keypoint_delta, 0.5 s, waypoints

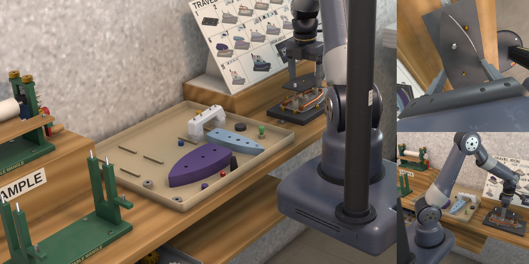R 268 754 1870, 0 100 0, 74 0 -67, 83. Base. Camera 850, -3 44 90, 100 8 0

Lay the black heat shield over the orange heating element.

R500506500507500493492500507 B500500500
